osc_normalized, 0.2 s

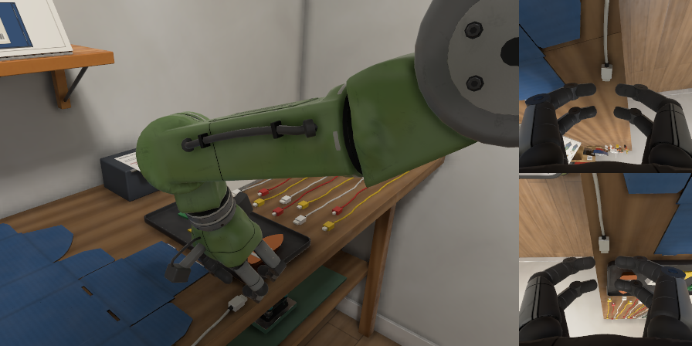R 400 -268 37, 1 -41 -91, 100 3 0, 24, tips 18 -20 131, 18 20 131, -18 20 131, -18 -20 131. L 406 248 33, 10 39 -91, -97 24 0, 24, tips 18 20 131, 18 -20 130, -18 -20 130, -18 20 130. Base. Camera 78 71 416, 61 -68 -41, -74 -67 1

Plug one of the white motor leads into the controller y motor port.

[0.000, 0.000, 0.000, 0.000, 0.000, 0.000, 0.61, 0.000, 0.000, 0.000, 0.000, 0.000, 0.000, 0.000, 0.000, 0.000, 0.000, 0.000, 0.000, -0.001, -0.005, -0.061, 0.000, 0.000, 0.000, 0.62, 0.000, 0.000, 0.000, 0.000, 0.000, 0.000, 0.000, 0.000, 0.000, 0.000, 0.000, 0.000, 0.000, 0.000, 0.000]
